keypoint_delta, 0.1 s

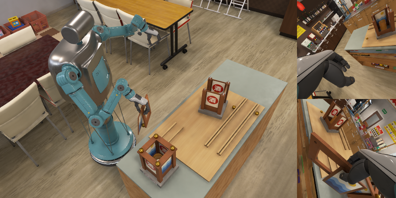R -140 1059 896, -3 98 -18, 98 0 -20, 14, tips 16 33 124, 21 61 125, 4 62 124. L -48 950 1469, 0 100 0, -98 0 -19, 30, tips 15 -25 125, 21 -69 126, 4 -69 126. Base. Camera 2101, -7 73 68, 100 10 0

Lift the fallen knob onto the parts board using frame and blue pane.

R500499500513501497487501503t503523492i499483493m501492497 L500500500504500501495500499t500500500i500500500 B503503497
